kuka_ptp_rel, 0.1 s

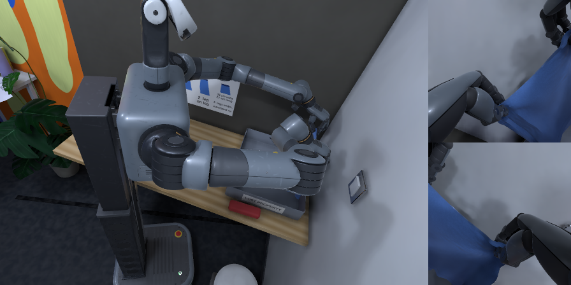R joints 89 31 -100 89 41 -80 114, 679 -11 301, 23 -12 -97, 89 -38 26, 1, tips 15 41 122, 24 57 126, 6 58 127, -13 49 121. L joints 63 49 -59 71 83 -36 -11, 777 174 312, 24 -11 -97, -74 62 -25, 1, tips 19 -35 124, 24 -52 126, 6 -52 126, -13 -48 121. Torso joints 808. Base. Camera 73 -550 954, 21 70 -69, 98 -15 14

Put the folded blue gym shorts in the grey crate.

R: PTP_REL {A1 -0.07, A2 -0.66, A3 -1.02, A4 -0.99, A5 0.00, A6 0.91, A7 0.57}
R: GRIP(0.0)
L: PTP_REL {A1 -0.25, A2 -0.87, A3 -0.06, A4 -1.24, A5 0.28, A6 0.47, A7 -0.96}
